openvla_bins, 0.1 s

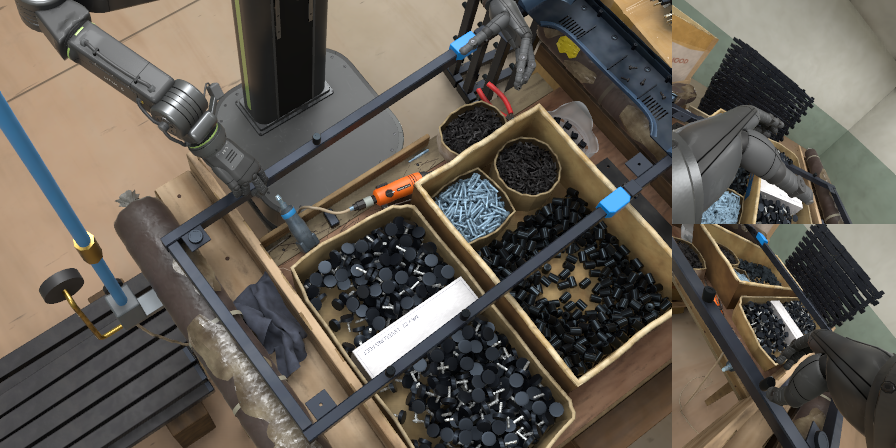R -156 -72 1503, 0 41 91, 85 48 -21, 33, tips 12 17 105, 20 62 106, 6 62 105, -8 34 55, -18 33 50. L 249 -254 1384, -55 82 -19, -83 -51 21, 81, tips 13 10 103, 18 -89 104, 3 -89 105, -11 -90 102, -24 -88 86. Camera 1590, 3 -39 -92

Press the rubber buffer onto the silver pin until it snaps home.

130 130 128 126 132 126 105 128 128 128 128 128 128 128 128 128 128 128 128 128 128 128 128 128 128 128 128 128 255 128 128 128 128 128 128 128 128 128 128 128 128 128 128 128
